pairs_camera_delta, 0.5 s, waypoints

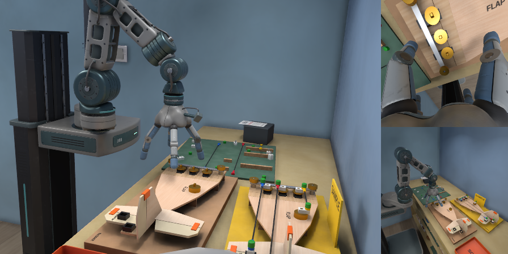R -56 85 1166, -4 97 24, -100 -1 -10, 159, tips 0 -89 159, 112 0 148, 0 88 159, -109 0 150. Base. Camera 1254, 4 -97 -24

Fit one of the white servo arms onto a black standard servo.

position x=+1 y=-12 z=-2 grip=-15 thumb thumb_x=+0 thumb_y=+8 thumb_z=-1 index index_x=+12 index_y=+0 index_z=-10 middle middle_x=+0 middle_y=-7 middle_z=-2 ring ring_x=-15 ring_y=+0 ring_z=-12 | base forward=+0 left=+0 turn_left=+0.0
